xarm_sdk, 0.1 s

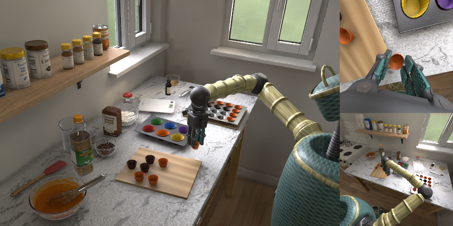R 602 5 98, 1 1 -100, -37 -93 -1, 35. Base. Camera 18 1096 913, 49 -73 -48, -82 -57 4
arm.set_servo_cartesian([601.9, 4.7, 98.3, -179.5, -0.2, -21.5])
arm.set_gripper_position(265)
base.move(0.0, 0.0, 0.0)

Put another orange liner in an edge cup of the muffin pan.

arm.set_servo_cartesian([612.2, -56.9, 98.1, -180.0, -0.3, -21.4])
arm.set_gripper_position(249)
